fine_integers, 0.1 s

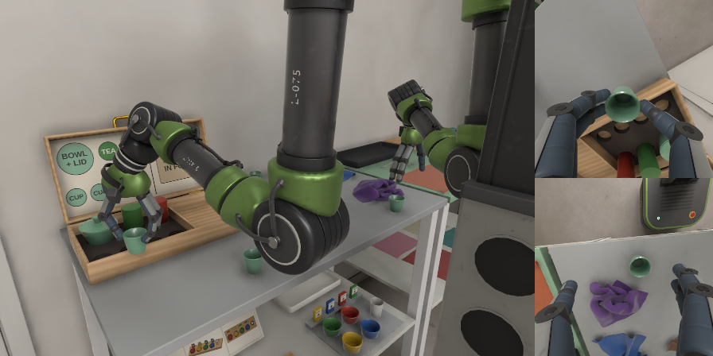R 299 -432 973, 0 0 -100, 0 100 0, 126, tips 0 -75 146, 12 74 147, -12 74 147. L 458 341 961, 1 0 -100, 61 79 1, 39, tips 0 28 145, 12 -26 147, -12 -29 147. Base. Camera -204 505 1290, 75 -58 -32, -62 -79 -1
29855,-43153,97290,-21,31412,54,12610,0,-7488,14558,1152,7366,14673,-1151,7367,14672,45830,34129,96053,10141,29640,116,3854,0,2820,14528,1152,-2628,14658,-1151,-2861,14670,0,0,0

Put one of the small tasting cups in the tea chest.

29881,-43131,97289,-20,31414,49,12610,0,-7483,14560,1152,7360,14675,-1151,7360,14675,49556,35970,96480,11555,29127,103,2366,0,2104,14371,1151,-2174,14566,-1152,-2089,14498,16,20,5
